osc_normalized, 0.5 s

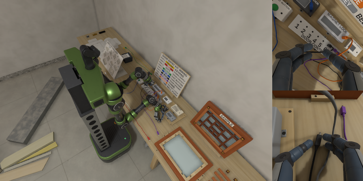R 468 -352 19, -21 -68 -70, -98 9 20, 23, tips 0 -19 145, 12 19 147, -12 23 148. L 543 -29 180, 30 8 -95, 57 -81 11, 22, tips 0 20 146, 12 -19 147, -12 -19 147. Base. Camera -102 -810 1360, 33 52 -79, 85 -53 0

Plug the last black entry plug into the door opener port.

[-0.002, -0.015, 0.000, 0.000, 0.000, 0.000, 0.62, 0.000, -0.007, 0.007, 0.000, 0.000, 0.000, 0.000, -0.021, -0.006, 0.000, 0.000, 0.000, 0.000, 0.000, 0.000, 0.66, 0.000, 0.000, 0.000, 0.000, 0.000, 0.000, 0.000, 0.000, 0.000, 0.000, 0.000, 0.000]
